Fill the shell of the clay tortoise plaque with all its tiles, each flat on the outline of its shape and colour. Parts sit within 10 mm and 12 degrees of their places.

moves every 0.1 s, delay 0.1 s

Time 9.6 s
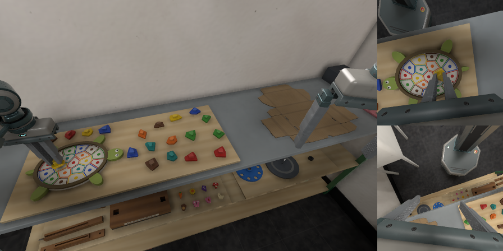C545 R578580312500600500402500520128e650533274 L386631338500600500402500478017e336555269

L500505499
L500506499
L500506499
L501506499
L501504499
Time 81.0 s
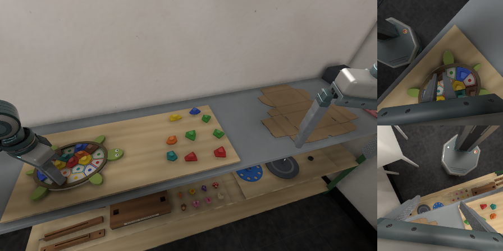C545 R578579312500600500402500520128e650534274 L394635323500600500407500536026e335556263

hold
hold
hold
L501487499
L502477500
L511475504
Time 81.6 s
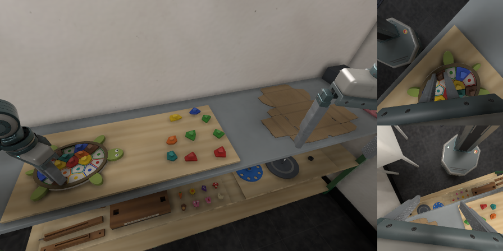C545 R578579312500600500402500520128e650534274 L394632323500600500407500536024e335556262

L524481511500500500506
L545487523500499500500
L564490533
Re500500500 L577491539500498500500e538480600
L583492541
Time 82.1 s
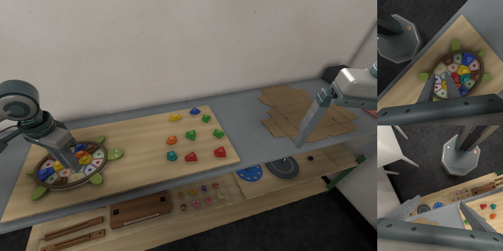C545 R578580312500600500402500520128e650534274 L413626333500600500406500535030e342551287

L584493542500498500500
L584495541
L584497541500498499500
L584499542501498499500e574490573
L584501542
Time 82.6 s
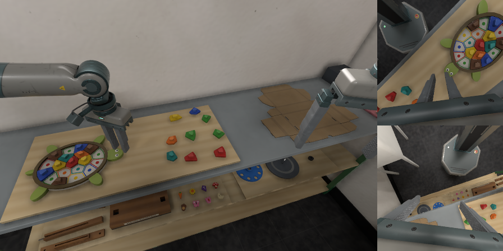C545 R577580312500600500402500520128e650534274 L448624351499600499405500532030e368545324

L582503541501499499500
L576507538501499499500
L566511533501499499500
L549516525
L532518517501499499500
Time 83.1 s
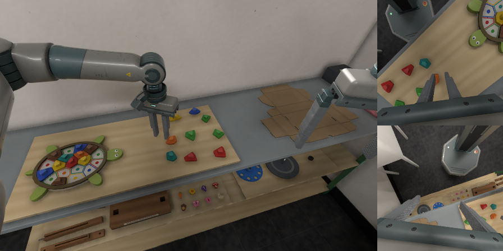C545 R577580311500600500402500520128e650534274 L478628365499600499405500531030e397546343

L516514510
hold
L501502501
hold
hold
hold
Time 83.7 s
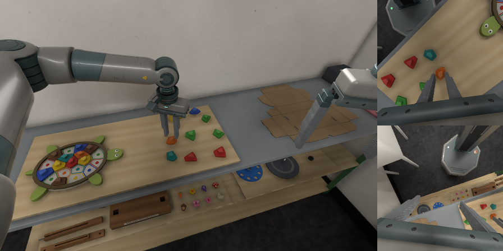C545 R577580311500600500402500520128e650534274 L482632368500600500405500530030e402548345

hold
hold
L498499499
hold
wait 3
L499506499e502502501
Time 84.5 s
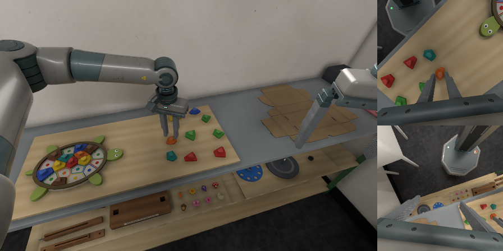C545 R577580311500600500402500520128e650534274 L482632368500600500405500530030e401548345

L499512499e505505502
L499514499
L500511499
L500506500
L500503499
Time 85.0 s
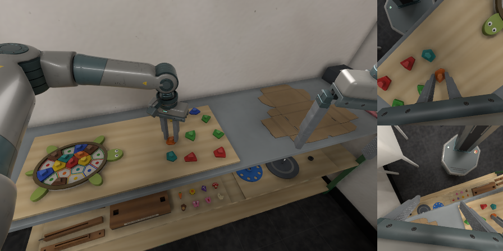C545 R577580311500600500402500520128e650534274 L482637368500600500405500530030e402550345

hold
hold
L499499499500500500470
hold
hold
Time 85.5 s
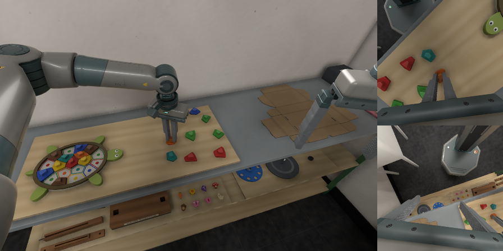C545 R577580311500600500402500520128e650534274 L482637368500600500405500530015e402550345

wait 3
L500488499
L498476498500499500500
L491467495500494500500
L480466491500488500500
L461473483500476500500
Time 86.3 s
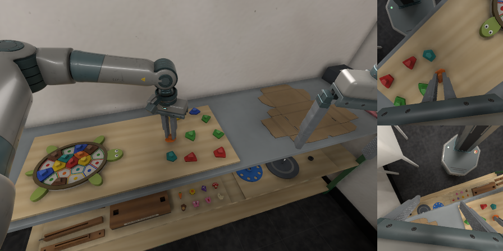C545 R577580311500600500402500520128e650534274 L480630367500600500404500526015e398546344

L444481476500466500500e448488472
L432489471500459500500
L427492469499457500500
L427494469499456500500
L427495469499456501500
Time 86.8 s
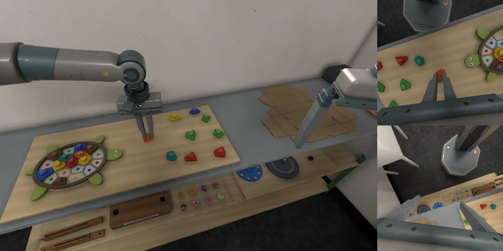C545 R577579311500600500402500520128e650534274 L456623358501600501403501476015e373543328

L428497468499455501500
L428498468499455501500
L428499468500455500500e447509432
L428500469500456500500
L427502469500456501500
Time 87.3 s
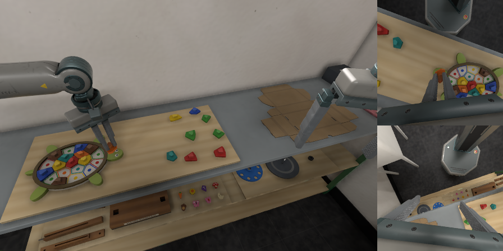C545 R577580312500600500402500520128e650534274 L426622345501600500438501422015e349547301

L429504469499457501500
L435505471499460501500
L443505475500465501500
L457506481500473501500
L471508487500482501500
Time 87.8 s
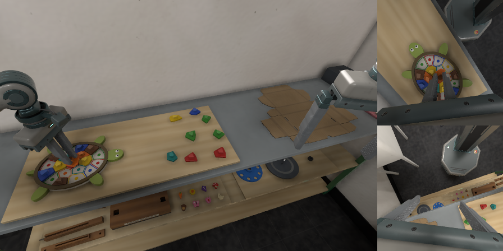C545 R578580312500600500402500520128e650534274 L398625334500600500491500400015e337553273

L485515493500490500500e497506485
L494521496e500505496
L499518498e501504500
Le500502502
hold
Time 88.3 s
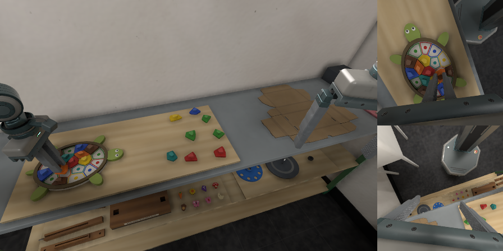C545 R578580312500600500402500520128e650534274 L393631332500600500503500400015e336554268

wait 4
L501499499
L502499499
hold
hold
hold
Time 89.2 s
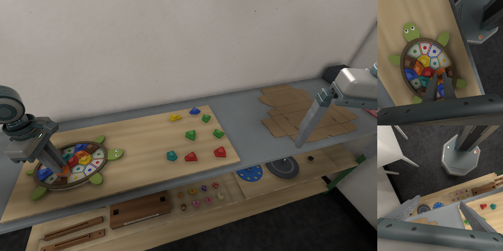C545 R578579312500600500402500520128e650534274 L393631332500600500503500400015e336554269

hold
L500501499
L500503499
L500505499
L501506499
L501506499
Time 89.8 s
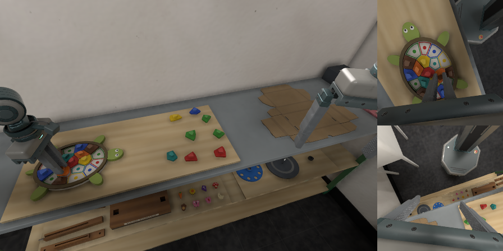C545 R578579312500600500402500520128e650534274 L393633332500600500503500400015e336554269

L501505499
L500503499
L500501499500500501510
L500500499500500500507
hold
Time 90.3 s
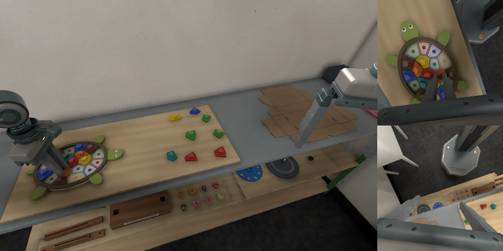C545 R578579312500600500402500520128e650534274 L393635332500600500503500400015e337555269

L501499499500500500500
hold
hold
hold
L500499499
hold
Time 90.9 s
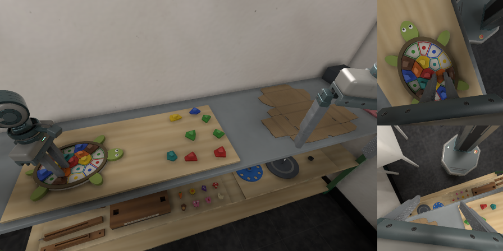C545 R578579312500600500402500520128e650534274 L393635332500600500503500400022e337555270

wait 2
L500487499
L502477499
L511475501500499500500
L525481504500497500510
L547488509500494500500
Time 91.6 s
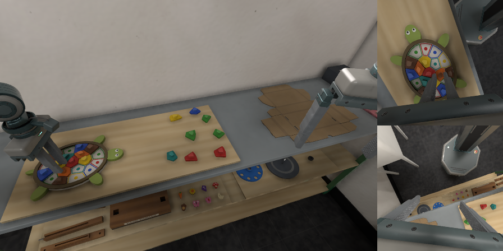C545 R578579312500600500402500520128e650534274 L396628332500600500505500400032e337554272

Re500501501 L566490512500492500500e523486567
L579492514500491500500e533482581
L584492515500490500500e542479586
L585494515500489500500
L585495515500489500500
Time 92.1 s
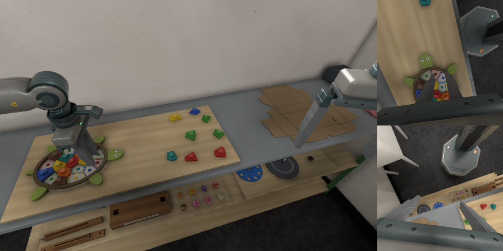C545 R577580312500600500402500520128e650534274 L427625338499600500518500402032e351547303

L585497515501489499500
L585499515501489499500
L585501515500490499500e575494566
L584503515500490499500e578496559
L578507513500491499500e575499549
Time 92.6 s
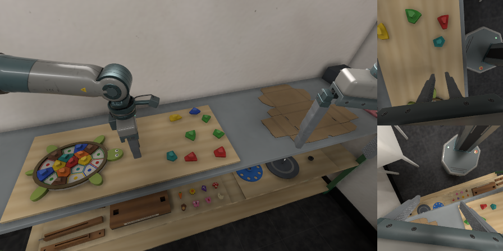C545 R577580312500600500402500520128e650534274 L462625345499600499532500405032e380544333

L567511511501491499500e564504537
L550515509501493499500
L533517506
L518513503
hold
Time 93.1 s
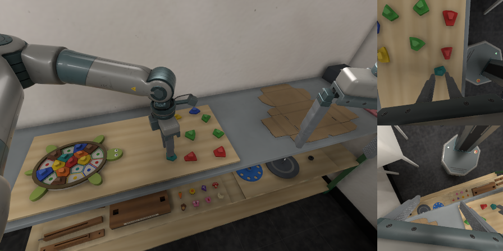C545 R577579311500600500402500520128e650534274 L482630349499600500541500409032e400545344

hold
hold
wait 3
L498499500
hold
hold
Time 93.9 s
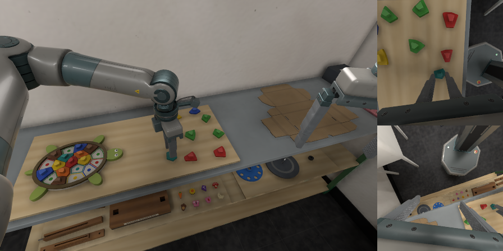C545 R577579311500600500402500520128e650534274 L483631349500600500541500409032e400546344

hold
hold
L499506499
L499512499
L499515499
L500511499
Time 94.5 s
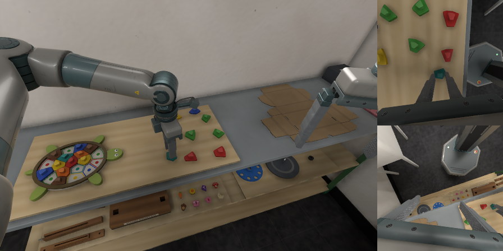C545 R577579311500600500402500520128e650534274 L483634349500600500541500409032e400548345

L500507499
hold
hold
hold
L499499499500500500468
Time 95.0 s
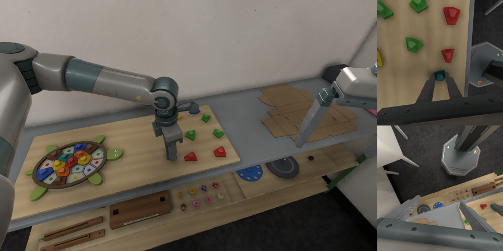C545 R577579311500600500402500520128e650534274 L483636349500600500541500409032e400549345

hold
hold
hold
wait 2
L500488499
L498476499
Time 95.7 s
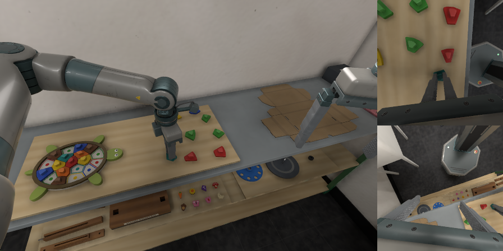C545 R577579311500600500402500520128e650534274 L483636349500600500541500409017e400549345

L492467498500505500500
L481467495500512500500e480480490
L464474493500524500500e465483482
L449483490500535500500
L439490488500542500500
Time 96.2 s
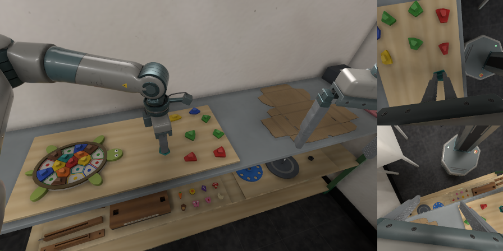C545 R577580311500600500402500520128e650534274 L473625347500600501519501402017e389542339

L435493488499545500500
L435494488499546501500
L435496487500546501500
L435497487500546501500e447504450
L435498487500546501500
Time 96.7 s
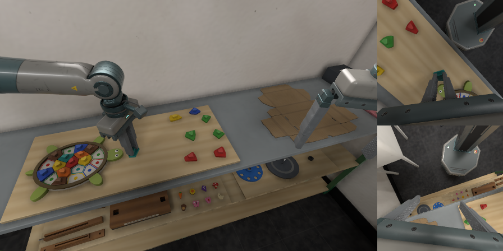C545 R577580312500600500402500520128e650534274 L446623343501600500455501411017e364544320

L434499487500547501500
L434501487500547501500
L435502487500547501500
L436503488500546501500
L441505488500542501500
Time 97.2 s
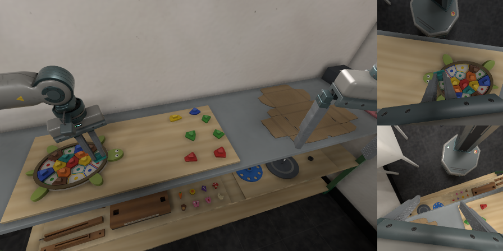C545 R577580312500600500402500520128e650535274 L416624338500600500407501464017e346549294

L449506490500537501500
L462506492500528501500
L474506494500519501500
L486513497500510501500
L494519498
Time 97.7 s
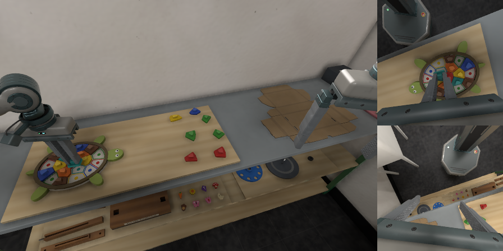C545 R578580312500600500402500520128e650535274 L403627335500600500400500496017e339553279

L498517499
L500510499
hold
hold
hold
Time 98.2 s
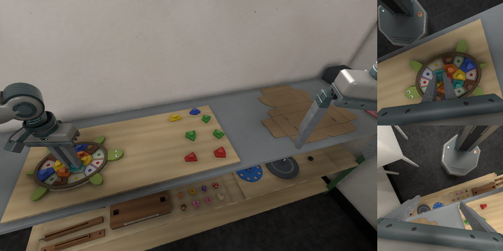C545 R577580312500600500402500520128e650535274 L402632335500600500400500497017e339553280

hold
hold
L501498499
L502498499
hold
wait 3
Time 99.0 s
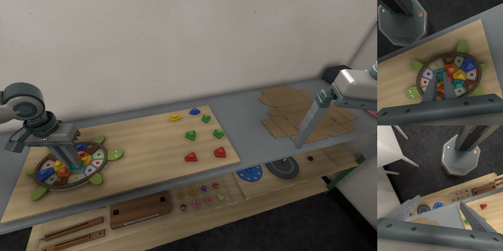C545 R578580312500600500402500520128e650535274 L403632335500600500400500497017e339553280

L500500499
L500502499
L500504499
L500506499
L500506499
L500506499
L501505499
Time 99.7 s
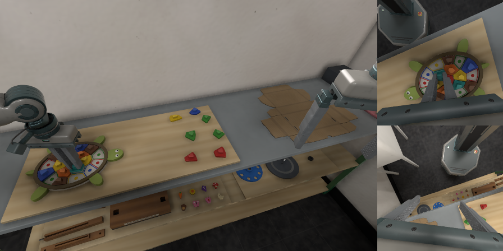C545 R578580312500600500402500520128e650535274 L403634335500600500400500497017e339553280

hold
L501501499500501500510
L500499499500501500507
hold
hold
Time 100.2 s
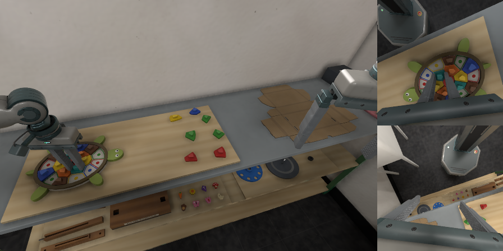C545 R578580312500600500402500520128e650535274 L403635335500600500400500498024e340554280

hold
L501499499
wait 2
L500487499
L502477499
L511475503
L523482508500501500507
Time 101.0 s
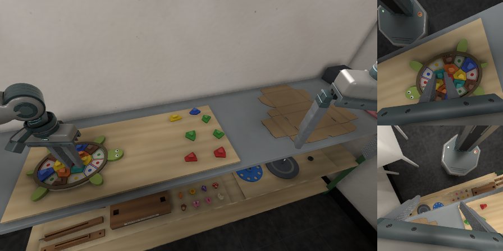C545 R578580312500600500402500520128e650535274 L404630335500600500400500498024e340553280

Re499501501 L543488517500502500500e521488550
L561490525500503500500
L574491530500503500500
L579492531500504500500
L581493531500504500500e561485579
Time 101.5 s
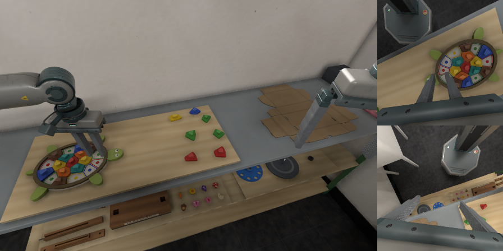C545 R577580312500600500402500520128e650534274 L428626346499600500400499501031e353547307

L581494531500504499500e565486572
L581496532501504499500
L581497532501504499500
L581499531501504499500
L580500531501504499500
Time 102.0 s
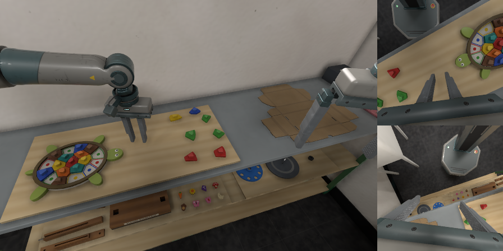C545 R577579312500600500402500520128e650534274 L465624360499600500400500508031e381542334

L580503531e577500541
L579504531501503499500
L573507529501503500500
L563511525501504500500
L547515519
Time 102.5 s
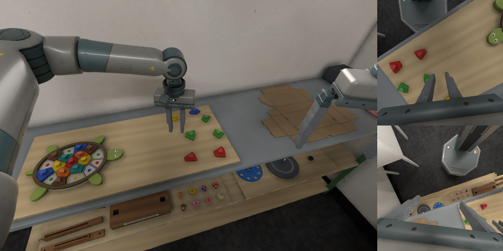C545 R577580311500600500402500520128e650534274 L493627372499600499401499512031e413544349

L531517513501502499500
L515514507
hold
L500502501
hold
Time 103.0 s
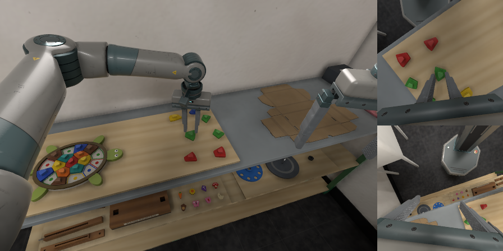C545 R577580311500600500402500520128e650534274 L501632375500600500401500514031e421547351

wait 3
L498500499
hold
hold
L498499499
hold
hold
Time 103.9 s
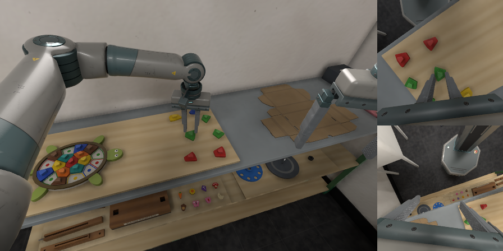C545 R577580311500600500402500520128e650534274 L501632375500600500401500514031e421547351

hold
L500506499
L500512499
L499514499
L499510500
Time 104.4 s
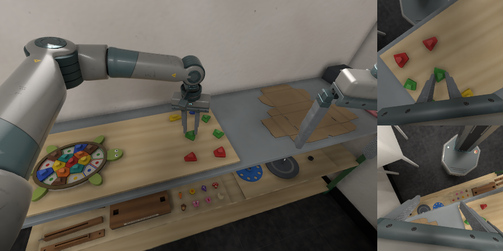C545 R577580311500600500402500520128e650534274 L501635375500600500401500514031e421549351

L499506500
hold
hold
hold
L499499499500500500468
hold
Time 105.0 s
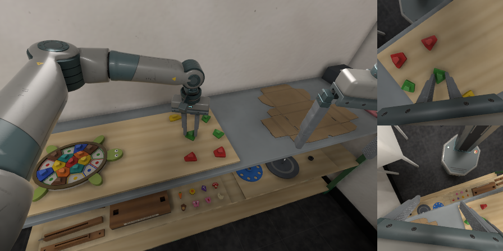C545 R577580311500600500402500520128e650534274 L501637375500600500401500514031e421550351

hold
hold
hold
L500499499
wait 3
L499488499
L497476498
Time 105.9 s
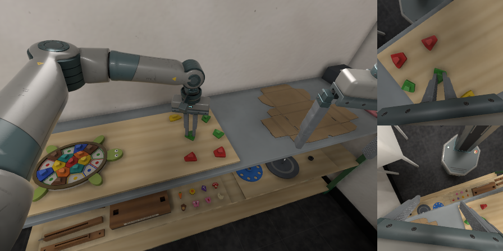C545 R577580311500600500402500520128e650534274 L501637375500600500401500514016e421550351

L489466496500497500500e489481497
L477465493500494500500e478479494
L456473487500490500500e458481488
L437482481500486500500
L423489477499483500500
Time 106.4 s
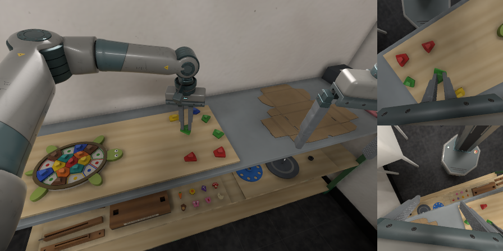C545 R577580311500600500402500520128e649534274 L491625373500600501400500506016e408542347

L419492475499481500500
L418494475499480500500
L418496475499480500500e428501457
L418498475499481500500e431502452
L418499475499481500500
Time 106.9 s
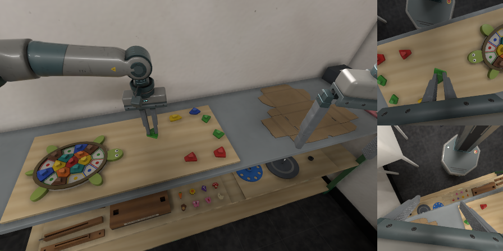C545 R577580311500600500402500520128e650534274 L458622363501600501402501479016e376542330

L419501475499481501500
L420502475500481501500
L427505477500482501500
L436506480500485501500
L452507485500489501500
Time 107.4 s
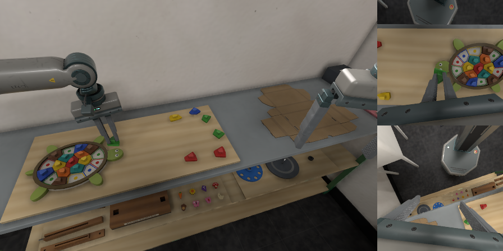C545 R577580312500600500402500520128e650534274 L426623354501600500411501454016e353547306

L468508489500492501500
L483515494
L493521497e499503498
L498518499
L500510499500500500500
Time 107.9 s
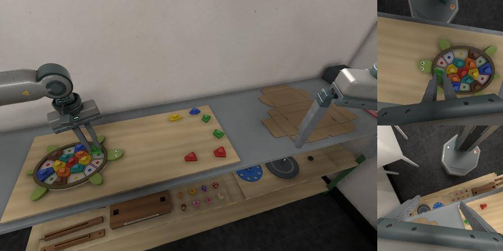C545 R577580312500600500402500520128e650534274 L415630350500600500416500446016e348549299

hold
hold
hold
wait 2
L502498499
hold
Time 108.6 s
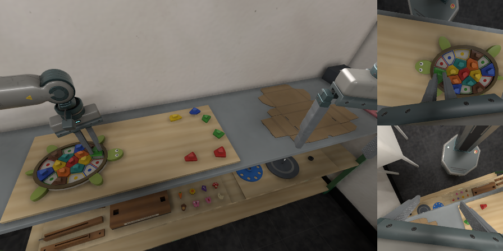C545 R577579312500600500402500520128e650534274 L415631350500600500416500446016e348549299

hold
L501499499
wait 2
L500500499
L500502499
L500504499
L500506499
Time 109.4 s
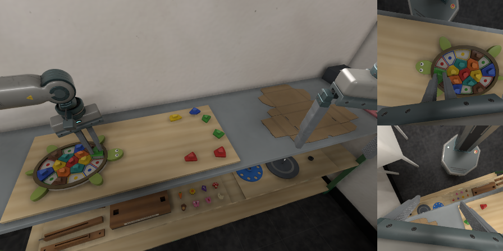C545 R577580312500600500402500520128e650534274 L415632351500600500416500446016e348549300

L501506499
L501506499
L500505499
L500503499
L500501499500500500510
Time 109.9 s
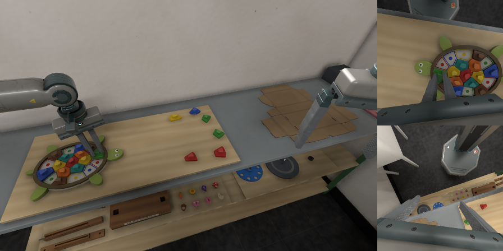C545 R577580312500600500402500520128e650534274 L415635350500600500416500446016e349550300

L500499499500500500507
hold
hold
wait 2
L500488499
L502477500
